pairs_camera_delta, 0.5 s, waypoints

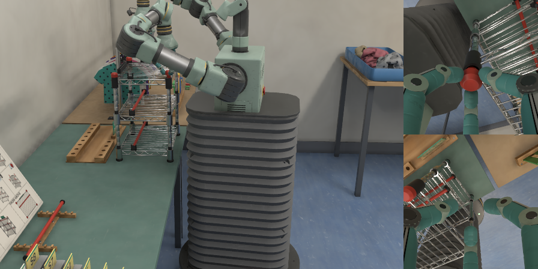R -274 -459 2351, 0 94 35, 91 -14 40, 36, tips 0 -26 147, 22 13 147, -23 13 147. L -133 -254 1970, 8 93 37, -100 5 8, 21, tips 0 19 146, 16 -9 145, -16 -9 145. Base. Camera 850, 0 -94 -35

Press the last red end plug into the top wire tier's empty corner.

R: position x=+0 y=+0 z=+0 rotation rx=+0.1 ry=+0.0 rz=+0.0 grip=-1 index index_x=+0 index_y=+0 index_z=+0 middle middle_x=+0 middle_y=+0 middle_z=+0 | L: position x=+0 y=+7 z=+2 grip=-16 thumb thumb_x=+0 thumb_y=-28 thumb_z=-19 index index_x=-33 index_y=+19 index_z=-28 middle middle_x=+32 middle_y=+19 middle_z=-27 | base forward=+0 left=+0 turn_left=+0.0
